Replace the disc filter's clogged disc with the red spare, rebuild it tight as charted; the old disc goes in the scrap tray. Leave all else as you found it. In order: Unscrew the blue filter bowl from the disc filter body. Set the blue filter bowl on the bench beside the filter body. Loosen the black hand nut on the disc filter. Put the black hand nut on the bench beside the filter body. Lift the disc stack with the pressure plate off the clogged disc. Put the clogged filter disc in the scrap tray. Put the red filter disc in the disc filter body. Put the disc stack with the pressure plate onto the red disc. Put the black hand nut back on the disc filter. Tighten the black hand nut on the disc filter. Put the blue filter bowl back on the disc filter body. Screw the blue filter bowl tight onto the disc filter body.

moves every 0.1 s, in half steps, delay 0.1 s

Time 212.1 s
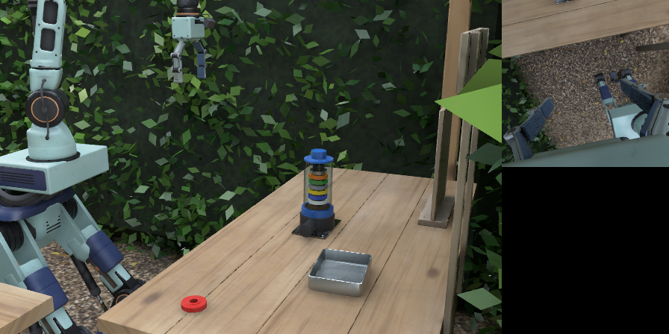C515 R454542652501600500464500407138e368469632

hold
B504500500
B514502500
B527504500
B540505500
B550506501
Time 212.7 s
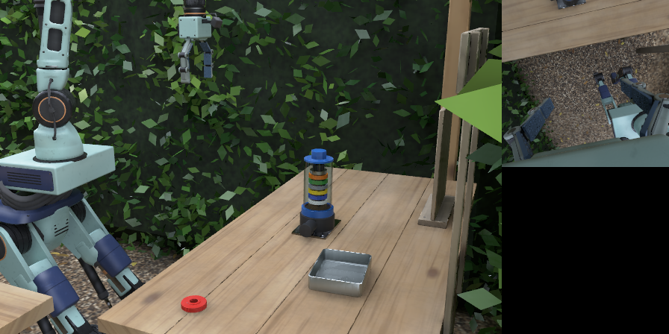C515 R461542651501600500464500407138e374469630

B556507501
B561508501
B562508500
B559508500
B553507500
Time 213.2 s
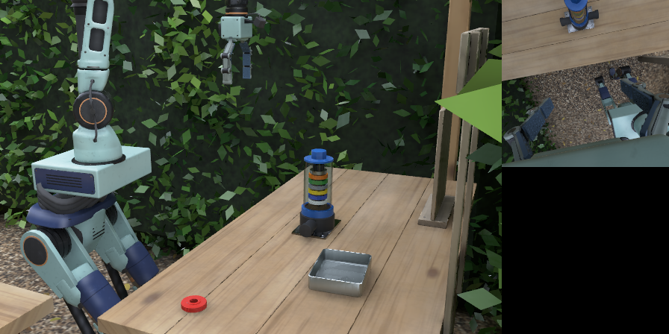C515 R492542643501600500464500407138e404469623

B543505501
B532504501
B519502500
hold
hold
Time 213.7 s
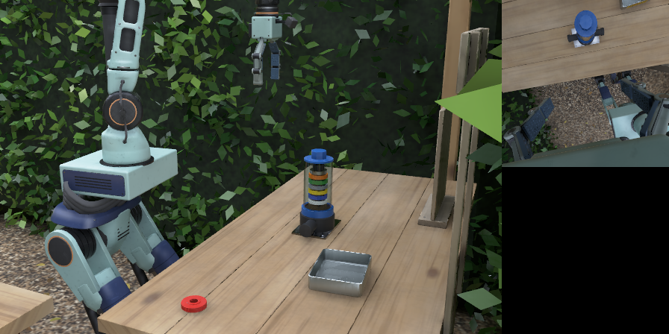C515 R511543639501600500464500407138e425469618

hold
hold
hold
hold
R522506484500516500460
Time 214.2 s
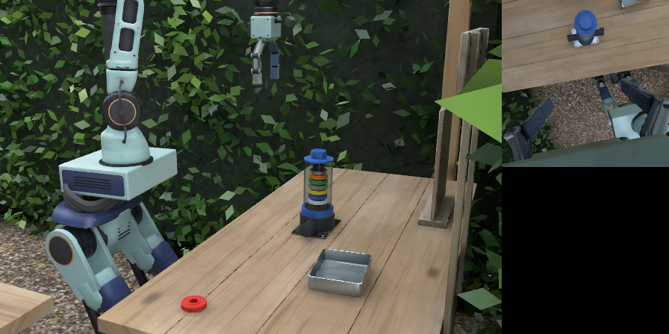C515 R510542639501600500464500407138e424469618

R545514467499536502460
R567526452501552503460
R579532445500562500460
R584540441498568499460
R582548440498568499460
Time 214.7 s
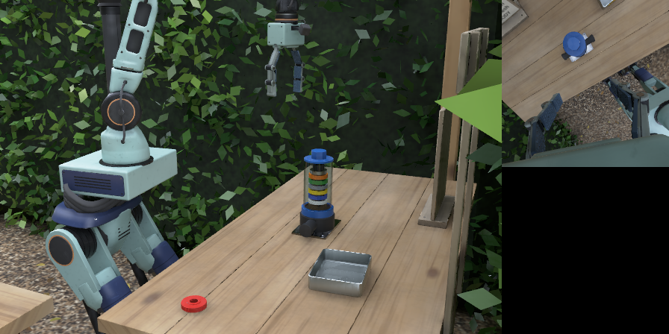C515 R525548628500600500429500429099e437471618

R578558444498570499468
R573566448499570497500
R559578457499568497500
R546586465499564497500
R526578480499552497500
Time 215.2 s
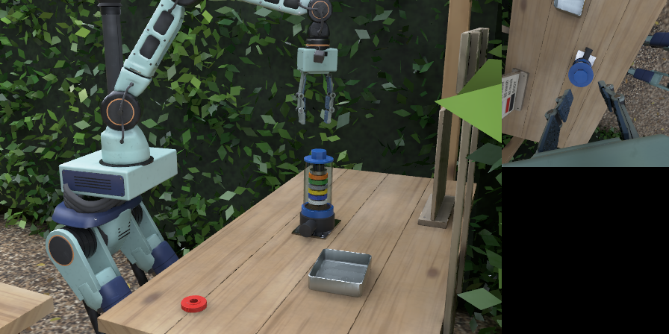C515 R544566614499600500401499486060e457480618

R511558492498538499500
R503530499498522499500
R502510501
hold
hold
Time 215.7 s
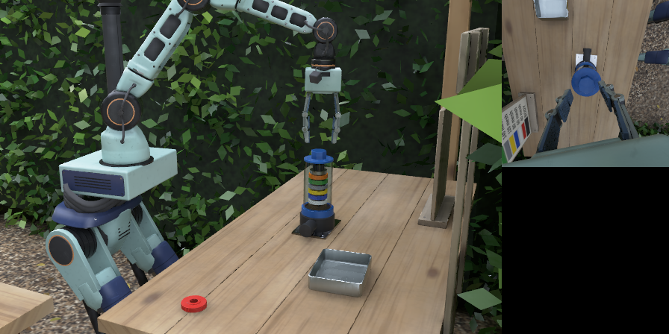C515 R547576613500600500401500511060e463484619

R497508501501542498500
R496516500500586500500
R497520501498604499500
R500524500498606499500
R498522499500604500500
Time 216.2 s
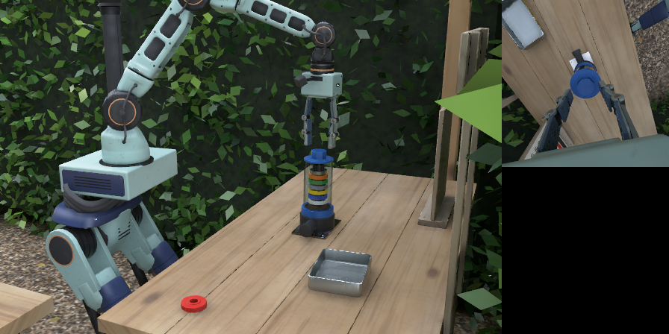C515 R546580613500600500424500565060e463484622

R501522498500606500500
R500522500498600499500
R499522502498588499500
R499522502500554500500
R500524500500520500500
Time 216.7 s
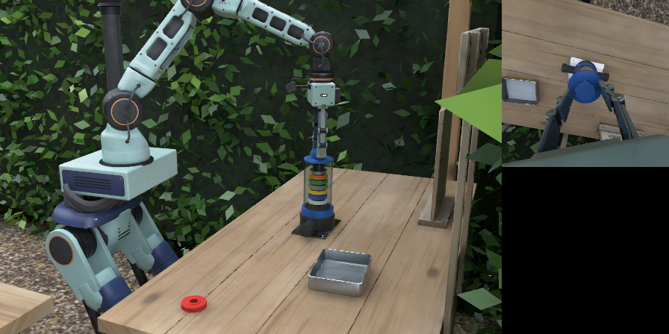C515 R546586613500600500502500600060e464486628

R500516500
R500508500
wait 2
R500502500
R497496501499498502490
R497494501499498502490
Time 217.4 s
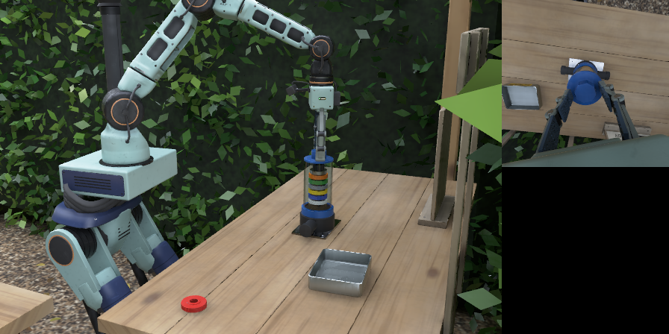C515 R546587613500600500505500600060e465487629

R500496500500500500460
R500498500500500500460
R500500500500500500460
R500500500500500500490
R500500500500496500490
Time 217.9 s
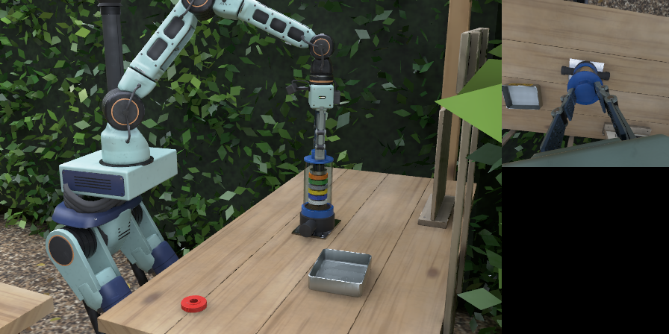C515 R546587613500600500505500600043e465487629

R500500500500476500490
R500500500500450500500
R500498500500418500500
R500498500502392501500
R500496500502380501500
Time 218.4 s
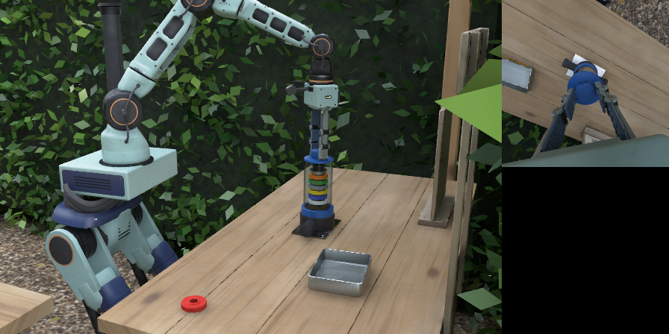C515 R546587613500600500461501592042e465486627

R500496500502380501500
R500494500502380501500
R501494498504380502500
R501492498504380502500
R501492498503382504500
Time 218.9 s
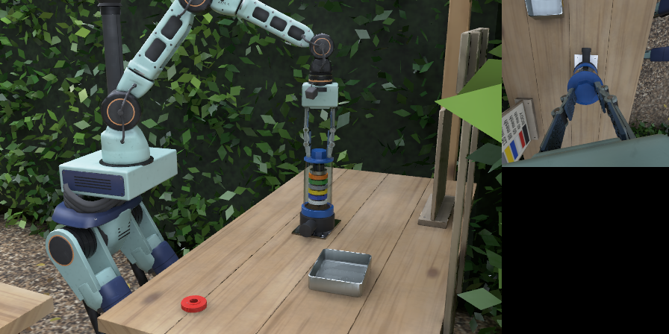C515 R546586613501600499400501504042e464485620

R501494498501380503500
R501494498501382503500
R500494500501380503500
R500494500501382503500
R500494500500380500500
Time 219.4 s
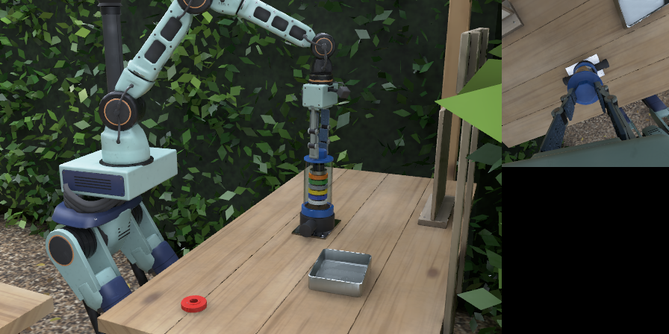C515 R546586613500600500453500412042e464485613

R500494500500382500500
R500494500500378500500
R500494500500382500500
R500494500502380501500
R500494500502380501500
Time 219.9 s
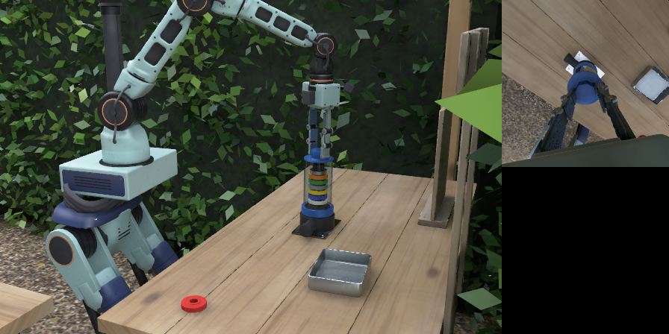C515 R546586613500600499559499419042e464485606

R500494500503382499500
R500494500504382502500
R500494500504380502500
R500494500502380501500
R500494500502380501500
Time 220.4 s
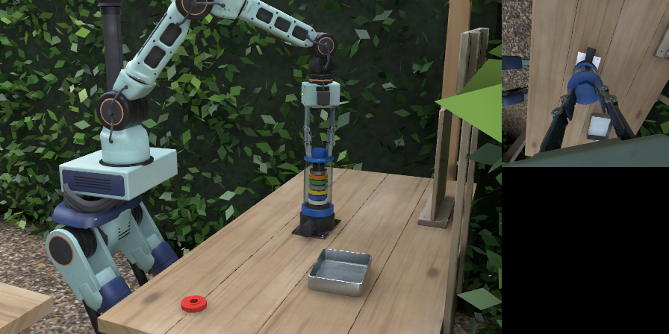C515 R546586613501600500598499518042e464487599

R500494500502382501500
R500494500502380501500
R500494500502380501500
R500494500500382500500
R500494500500390500500
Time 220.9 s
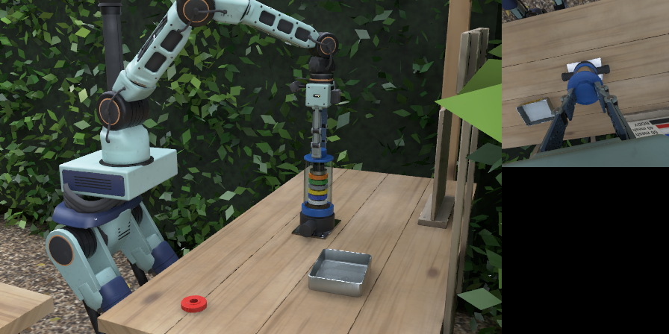C515 R546586613500600500526500597042e465490591

R500494500500432500500
R500494500500476500500
hold
hold
R500494500500500500517
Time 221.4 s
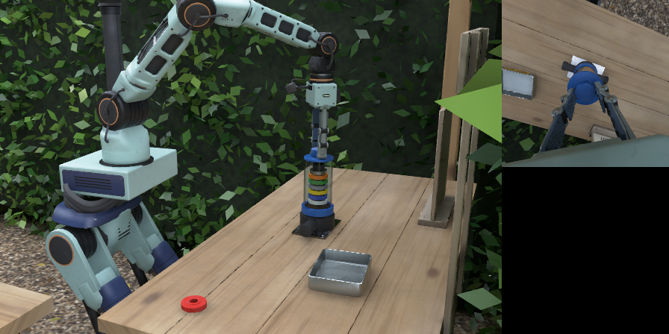C515 R546586613500600500484500599042e466492587

hold
hold
hold
R497502501502508501518
R497502501500550500500
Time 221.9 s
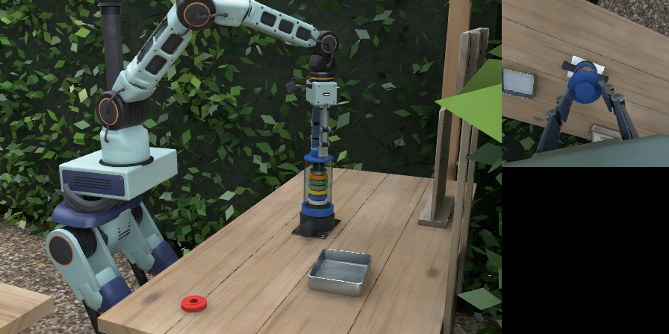C515 R546585613500600500485500599061e466492587

R500502500500596500500
R500502500500616500500
R500500500497620501500
R500500500497618501500
R502500501498620499500
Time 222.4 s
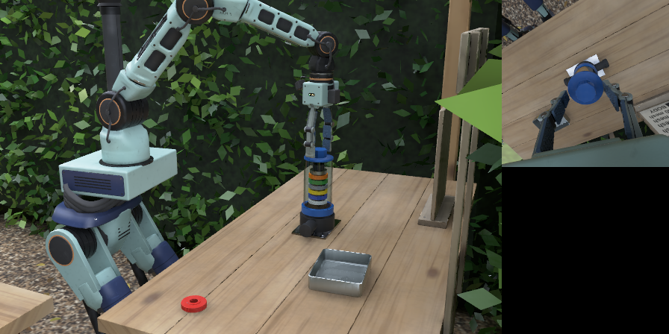C515 R546585613500600500569500572078e465489593

R498500499500620500500
R498500499500620500500
R500500500499620502500
R502502501499620502500
R500500500498618499500
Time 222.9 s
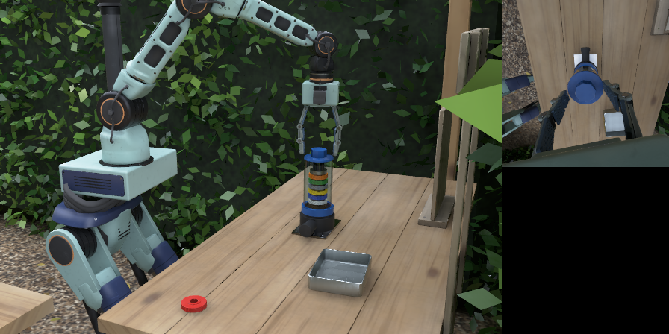C515 R546585613500600500595500468078e464486601

R500500500498618499500
R500500500497620501500
R500502500499620502500
R500500500500620500500
R498500499498622499500
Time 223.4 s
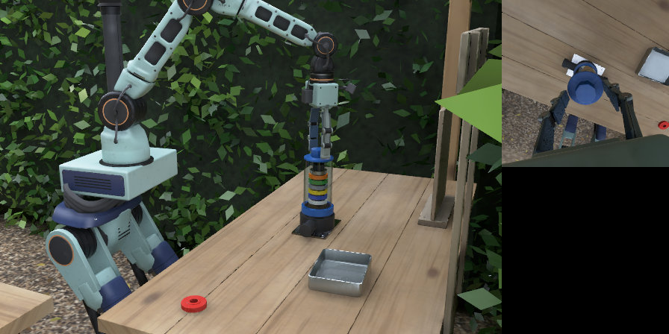C515 R546585613500600500513500401078e464485608

R500500500498618499500
R500500500500618500500
R500500500500618500500
R500500500497620501500
R500500500497620501500
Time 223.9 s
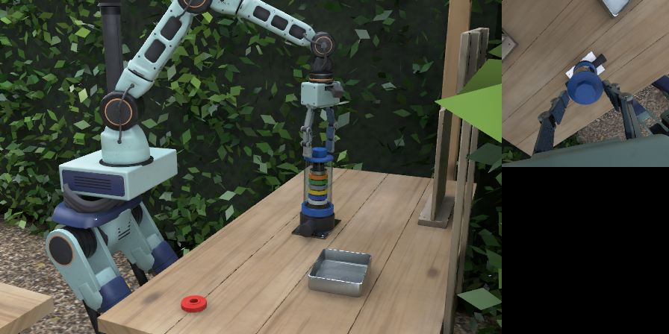C515 R546585613500600500416500445078e464485615

R500500500498618499500
R500502500500620500500
R500502500500620500500
R500500500498618499500
R500500500498618499500
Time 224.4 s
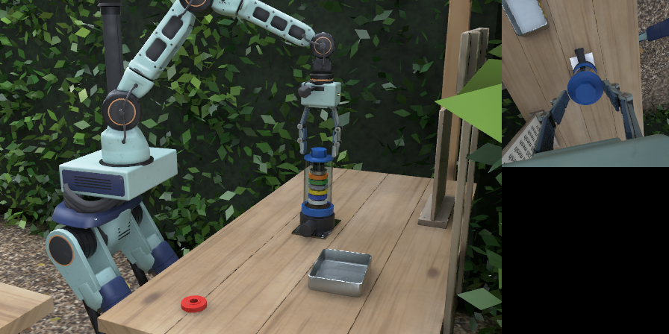C515 R546586613500600500415500552078e464485622

R500500500498618499500
R500502500500612500460
R499500502500570500460
R500500500500526500460
R500500500500504500460
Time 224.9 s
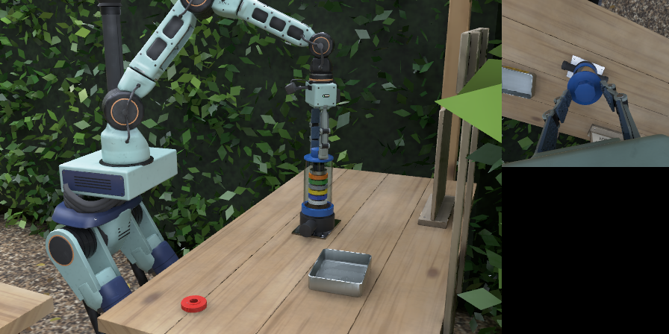C515 R546586613500600500484500599060e464486628

R500500500500500500460
R500500500500498500460
R500500500500498500490
R500500500500500500490
R500500500500492500490
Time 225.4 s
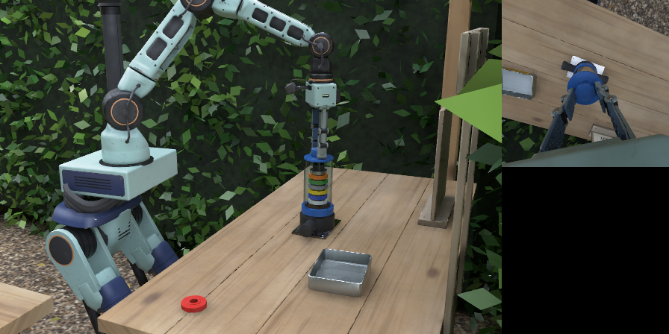C515 R546586613500600500484500599042e464486628

R500498500500450500500
R500496500500406500500
R500496500500386500500
R501494498500382500500
R501494498502380501500
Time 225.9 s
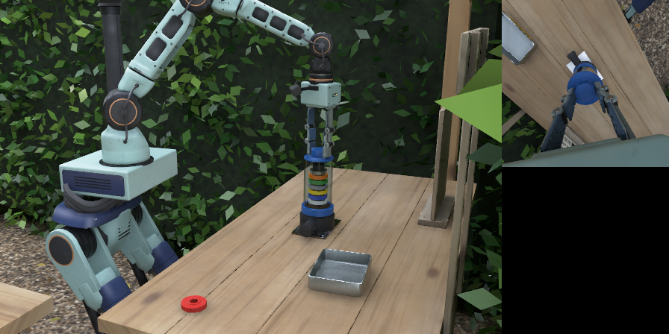C515 R546586613500600500425500566042e464485625

R501492498502378501500
R500492500502380501500
R501492498502380501500
R501492498502380501500
R501492498502380501500
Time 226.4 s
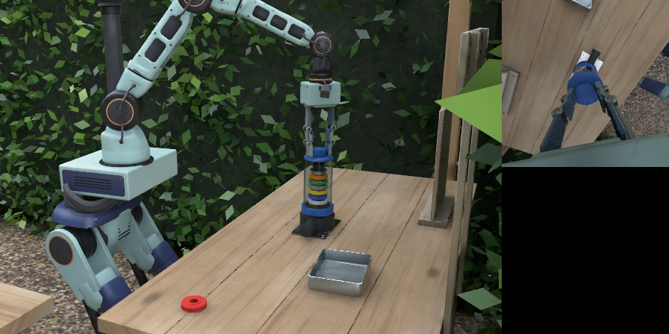C515 R546585613501600500408501461042e463484618

R500492500502380501500
R500492500500380500500
R500492500500380500500
R500492500500380500500
R500492500502380501500
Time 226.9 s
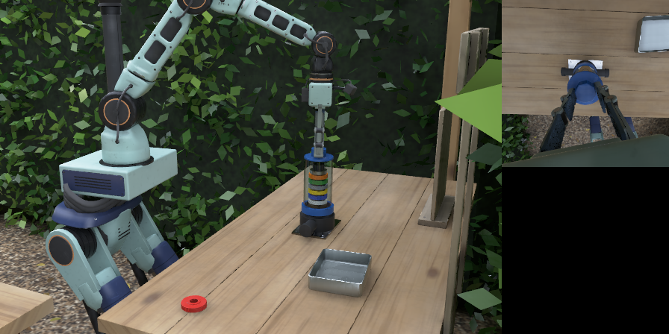C515 R546585613500600500495500400042e464485611

R500492500502378501500
R500492500503380499500
R500492500503380499500
R500492500502380501500
R500492500504380502500
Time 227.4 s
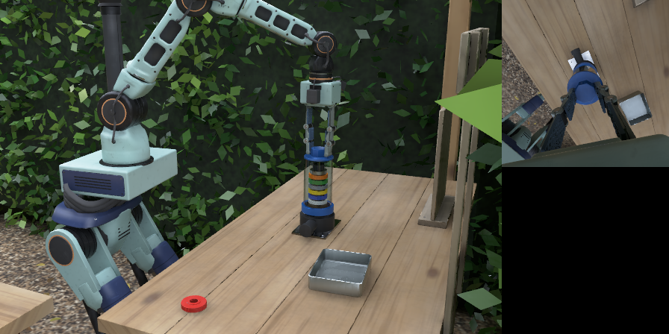C515 R546585613501600499588499452042e463485605

R500492500504380502500
R500492500504380502500
R500492500502380501500
R500492500502380501500
R500492500502382501500
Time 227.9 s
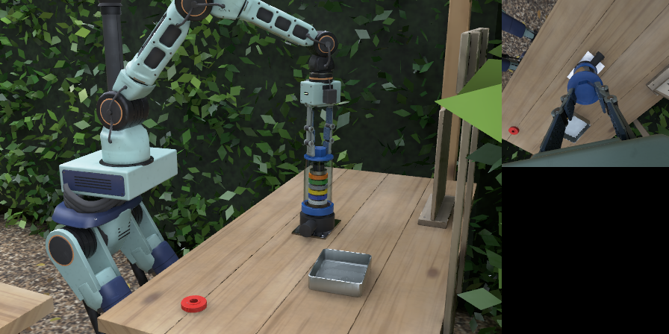C515 R546585613501600500580499559042e464487597

R500492500500382500500
R500492500500380500500
R500492500500388500500
R500492500500428500500
hold
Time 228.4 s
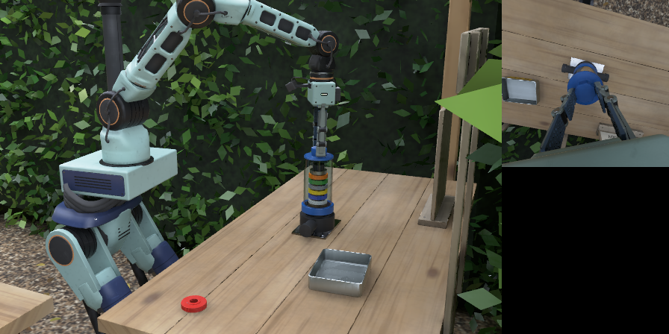C515 R546585613500600500489500599042e465490589

hold
hold
R500492500500500500517
hold
hold
hold
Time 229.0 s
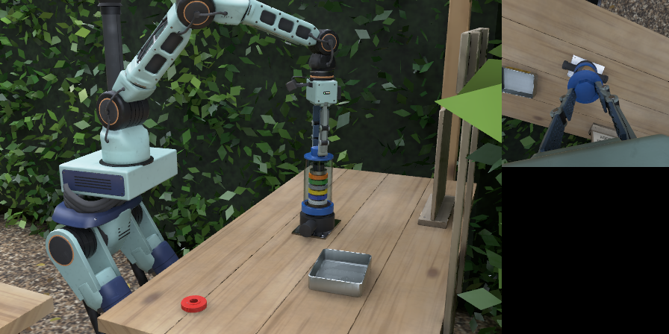C515 R546583612500600499484501599051e465491588

hold
hold
R498502499500528500518
R500502500500574500500
R499500502500608500500
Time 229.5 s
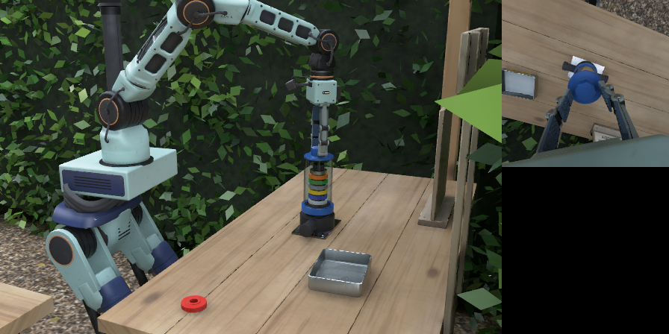C515 R546584612500600500492500600062e465490589

R500500500500618500500
R500502500498620499500
R500500500497618501500
R500500500500620500500
R500500500500622500500
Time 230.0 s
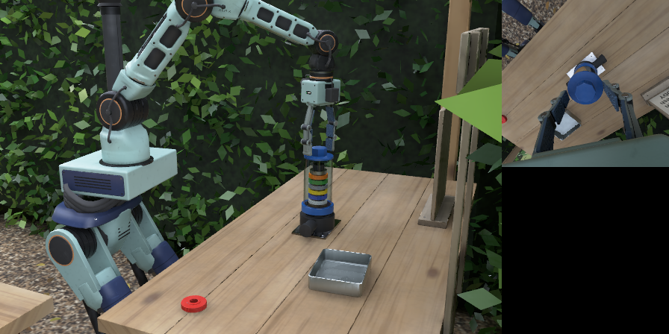C515 R546584613500600500583500556078e464487597

R498500499499620502500
R502500501497618501500
R500500500498618499500
R499500502498620499500
R500500500500620500500
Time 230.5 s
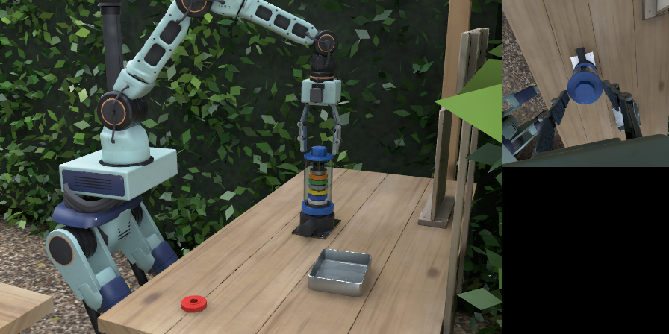C515 R546584613500600500586500449078e464485604

R500502500499620502500
R500500500499620502500
R500500500498620499500
R500500500498618499500
R500500500498620499500
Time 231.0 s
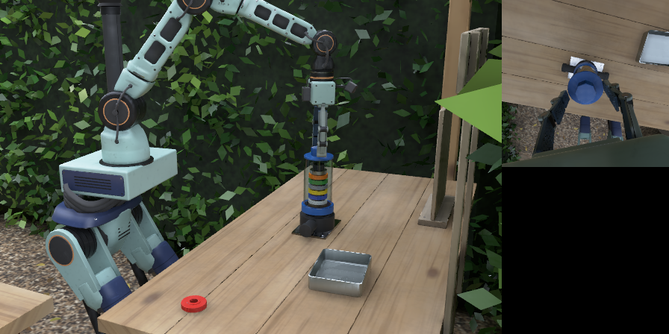C515 R546584613500600500491500400078e463485611

R500500500499620502500
R500502500500620500500
R500502500498622499500
R500500500498620499500
R500500500500618500500
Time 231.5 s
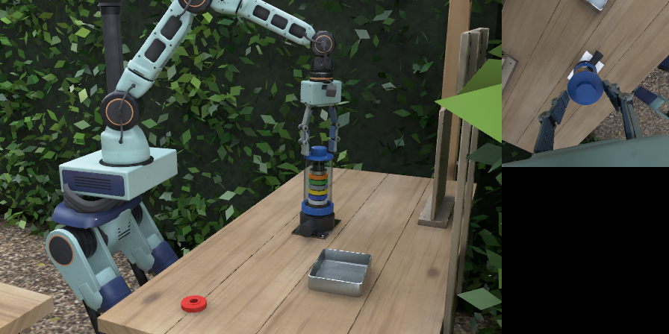C515 R546585613500600500406500466078e463485618

R498502499500618500500
R500500500497618501500
R500500500497620501500
R500500500500618500500
R500500500500618500500e500502518
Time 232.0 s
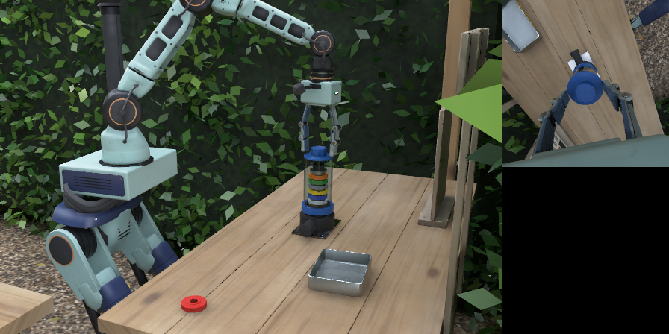C515 R546585613500600500428500570078e464486625

R500500500498592499460
R500500500498546499460
R500500500500512500460
R501500498500500500460
R500500500500498500460
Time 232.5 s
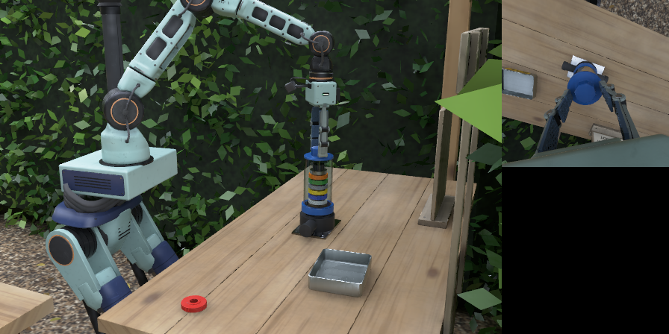C515 R546585613500600500485500599056e464486628

R500500500500498500460
R500500500500500500490
R500500500500500500490
R500500500500474500490
R500498500500426500500
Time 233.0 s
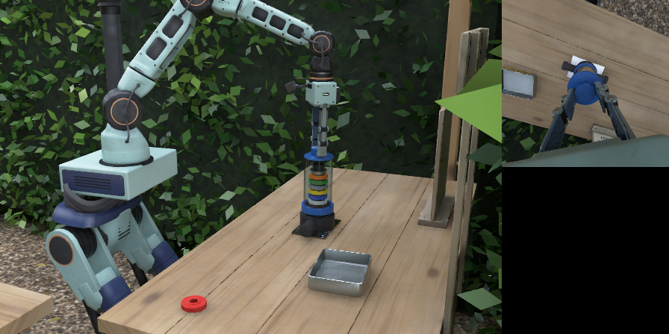C515 R546585613500600500484500599042e464486628

R500496500500392500500
R501494498502380501500
R501492498502380501500
R500490500502380501500
R500490500502382501500
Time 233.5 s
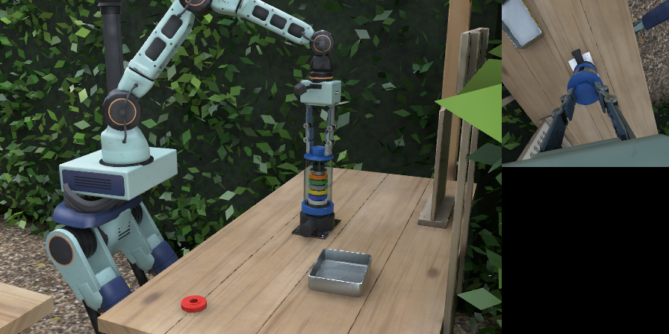C515 R546584613500600499412501547042e463485622

R500490500502382501500
R501490498504380502500
R501490498501382503500
R500490500501378503500
R500490500500378500500
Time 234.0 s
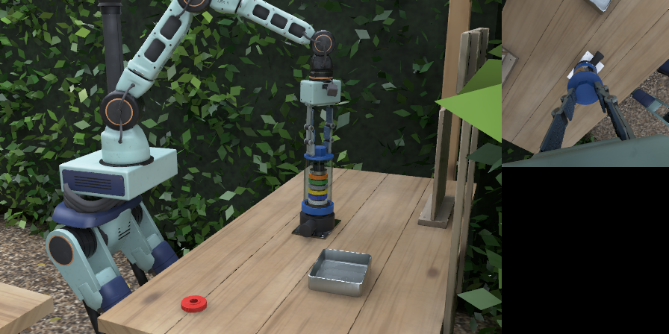C515 R546584613501600500419501442042e463484615

R500490500500380500500
R500490500500380500500
R500490500502380501500
R500490500502382501500
R500490500503380499500
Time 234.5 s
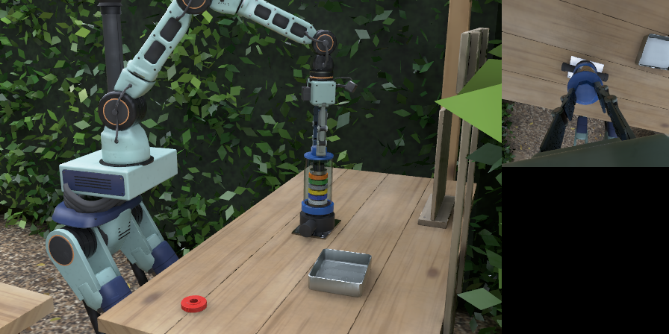C515 R546584613500600500518500402042e463484609

R500490500503380499500
R500490500503380499500
R500490500504382502500
R500490500504382502500
R500492500504378502500
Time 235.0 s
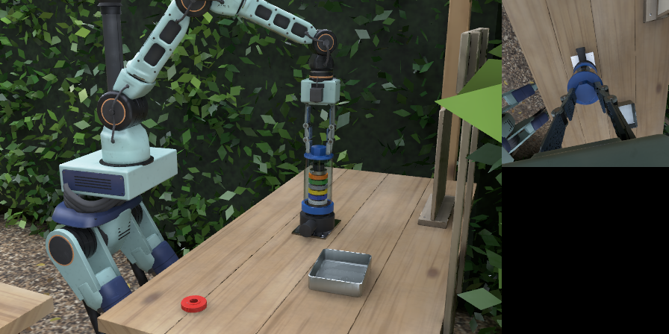C515 R546584613500600499596499473042e463485602

R500492500502380501500
R500492500502378501500
R500492500502380501500
R500492500502380501500
R500490500502380501500
